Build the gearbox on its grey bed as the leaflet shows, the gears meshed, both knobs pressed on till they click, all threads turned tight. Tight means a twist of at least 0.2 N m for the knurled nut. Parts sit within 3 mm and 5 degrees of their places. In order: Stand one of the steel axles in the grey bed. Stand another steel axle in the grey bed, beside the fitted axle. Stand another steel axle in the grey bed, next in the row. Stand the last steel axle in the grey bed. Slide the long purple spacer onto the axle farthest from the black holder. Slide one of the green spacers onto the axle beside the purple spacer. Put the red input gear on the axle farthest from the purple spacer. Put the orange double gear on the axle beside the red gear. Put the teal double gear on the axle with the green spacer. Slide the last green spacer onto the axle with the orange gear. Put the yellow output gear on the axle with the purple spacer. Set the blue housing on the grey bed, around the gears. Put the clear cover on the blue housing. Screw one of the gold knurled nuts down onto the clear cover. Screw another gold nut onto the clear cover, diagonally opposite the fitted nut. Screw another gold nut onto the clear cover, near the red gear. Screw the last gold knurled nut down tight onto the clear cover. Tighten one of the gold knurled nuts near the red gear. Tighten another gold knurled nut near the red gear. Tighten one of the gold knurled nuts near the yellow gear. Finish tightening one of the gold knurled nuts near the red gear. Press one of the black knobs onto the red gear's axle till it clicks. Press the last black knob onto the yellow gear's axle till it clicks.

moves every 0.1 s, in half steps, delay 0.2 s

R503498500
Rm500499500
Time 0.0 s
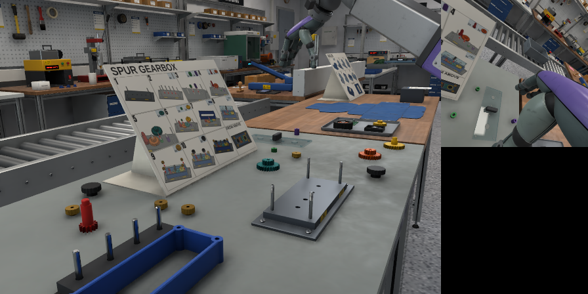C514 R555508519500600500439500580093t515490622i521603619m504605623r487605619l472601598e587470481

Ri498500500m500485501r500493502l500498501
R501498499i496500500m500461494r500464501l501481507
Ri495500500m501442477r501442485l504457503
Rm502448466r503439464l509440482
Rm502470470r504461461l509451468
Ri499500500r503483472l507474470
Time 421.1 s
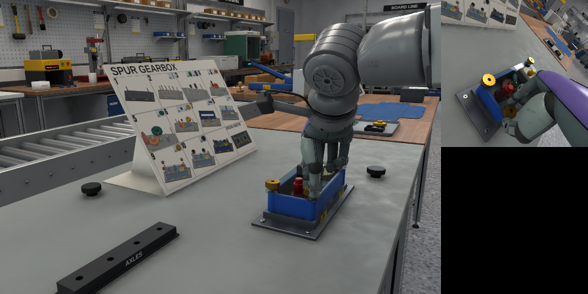C514 R535552389500600499522500598021t515527622i524564623m506562623r492531578l482532570e552499345

R503500500500532500500t502520494i499491498m499488496r500499496l501499497
R501500499500532500500t503527489i498487496m499485493l501499496
R500498500500530500500t504523491i498489497m499488495r500499496l502499496
R501498501500528500500t505524490i498488496m500488494r500499496l502500496
R501498501500528500500t507524490i498488496r500499496l501500496
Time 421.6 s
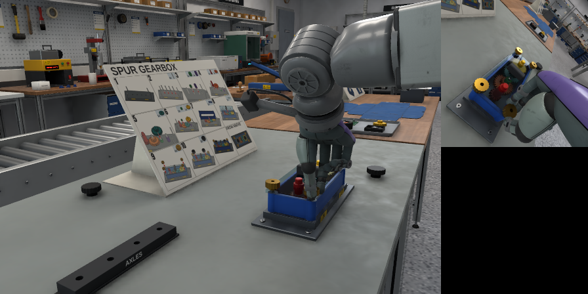C514 R535552389500600500548500588015t513531621i524562623m506559623r492530575l483531567e545499346

R501498501499528499500r500499496l501499496
R501498501499526499500t509524490m499487494r500499496l500499496
R501498501500524500500t510524490r500499496l500500497
R501498501500518500500t512524490r500499496l500500498
R501498501500514500500r500499496l501501498
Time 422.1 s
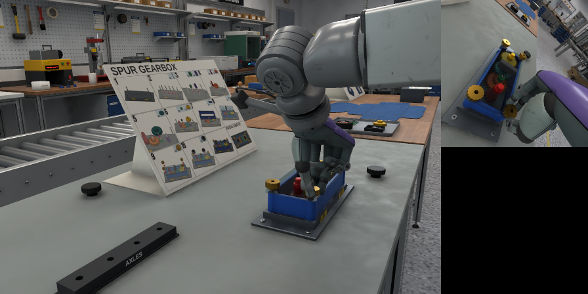C514 R535552389500600500568500574014t509531621i524561622m506560623r492529570l484530560e539499350

R501498501500510500500
R503498500500510500500t514525489m499486493r500500497l500501499
R503498500500510500500
R501498501500508500500
R503498500499510501500t512525489r500501498
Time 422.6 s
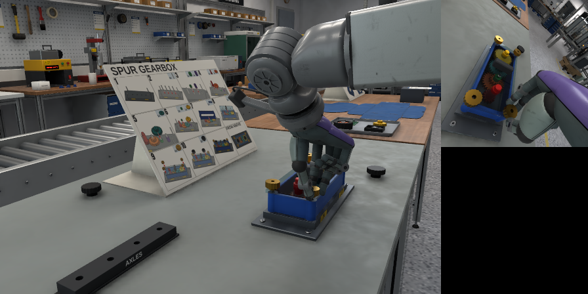C514 R535552389500600500575500566015t510531621i525561622m505560623r492528566l483531557e536499352

R504498501499510501500
R504498501500510500500
R503498500500510500500
R503498500500510500500
R503498500500510500500
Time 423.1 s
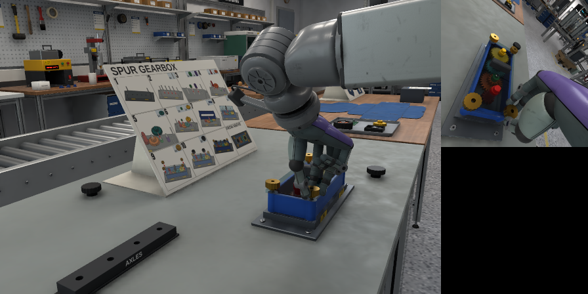C514 R535552389500600500580500560015t513530621i525560622m505560623r492529565l483531557e534499353

R503498500500510500500
R503498500500498500500
hold
hold
hold
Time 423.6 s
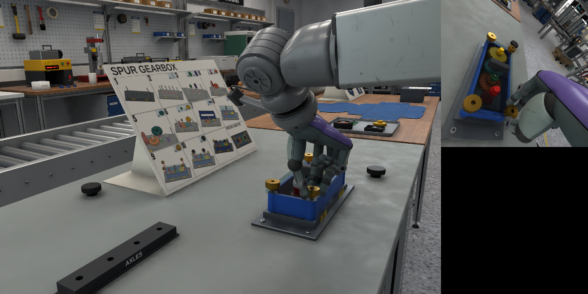C514 R534552389500600500582500558015t514530621i525560622m505561623r492529564l483531557e533499354

hold
R503498500501512501500
R506498500501522501500
R506498500500526500500
R506498500500524500500t511526489i496488497r499500498l501500500
R504498501500516500500
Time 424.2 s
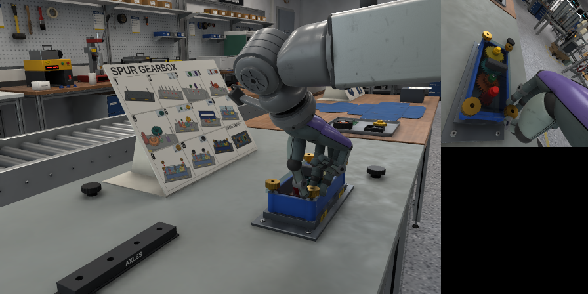C514 R534552389500600500587500550016t513530621i525560622m505561623r492529564l483531557e532499355

hold
R503498503
Rt511526488m501488494
R501498501499500501500t509520492i499490497m500492496r500500499
R500496503500488500500t503507498i500497499m500497499l500500501
R499494504500474500500t499500500i499500500m499500500r499500500l500500501
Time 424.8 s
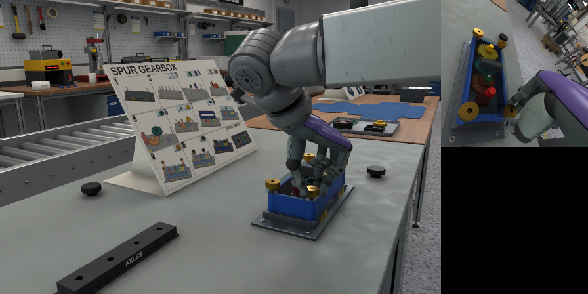C514 R535552388500600500591500542015t514530622i523562623m506558622r492529564l483531556e531500357

R497494503501462501500t499499500i499500500m500501500r499500500l501500500
R499494501501458501500i499500500r500500499l501500500
R500496500500472500500t500499500i501500500m500500499r500500499
R500498500t500497500i500502500m500502499
Rt501494500i500506500m500507500r500500503l500499504
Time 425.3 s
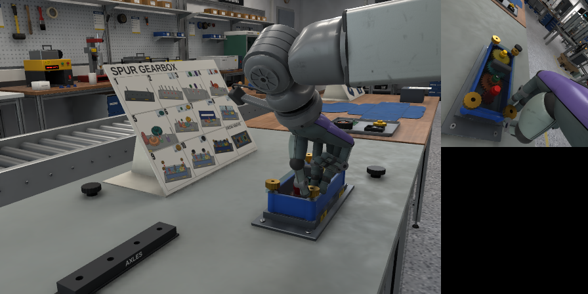C514 R535552389500600500576500565020t514528622i522564623m505561623r492528564l483531556e535499352

Ri501510500m501511500r500499505l500500505
R503498500t501497500i501506500r500502509l500501509
R503496500m501504500r500501506l500501506
R503480500t500501500l500500506
R503466500r499501503l500500505
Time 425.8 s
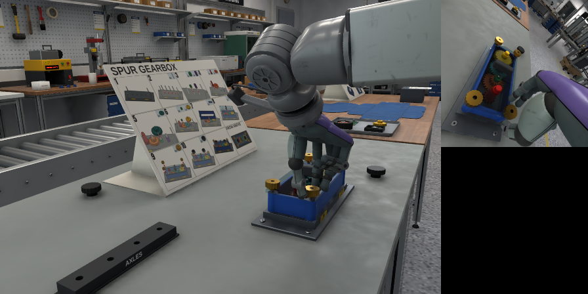C514 R534552389500600500575500567035t515522622i523573623m505572623r492529571l483531563e536499352

R503464500r499501503l500501506
R503470500l500501502
R503482500r500501502l500501502
Rl500501502
hold
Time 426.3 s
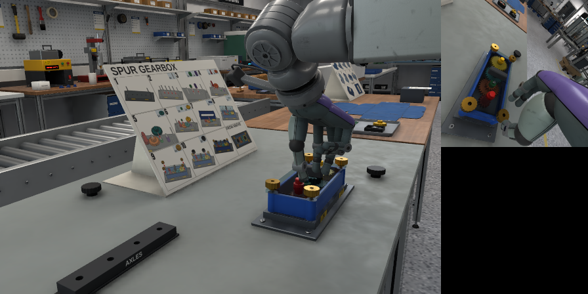C514 R534544389500600500575500567034t515523622i523572623m506572623r491530577l482532569e536493352

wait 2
B501500500
B507504500
B518510500
B531517500
B541522500
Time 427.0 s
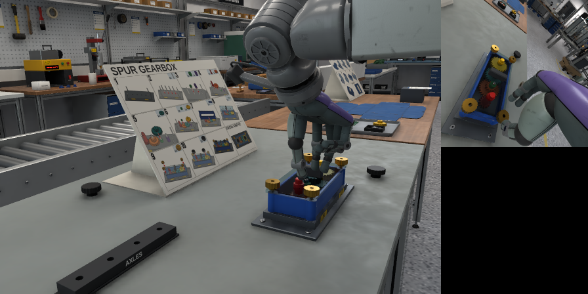C514 R533544389500600500575500567034t515523622i523572623m506572623r491531578l482532570e535492352

B548526500
B552528500
B552528500
B548525500
B542522499
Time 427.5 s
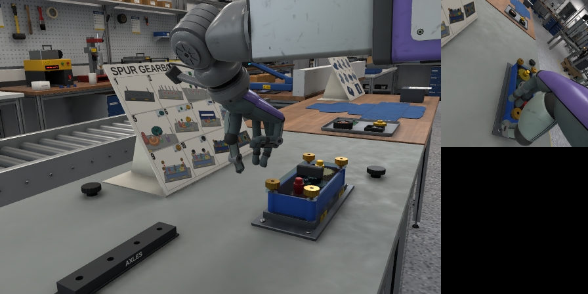C514 R507544401500600500575500567034t515523622i523572623m506572623r491531578l482532570e512492362

B531517499
B518510500
hold
hold
hold
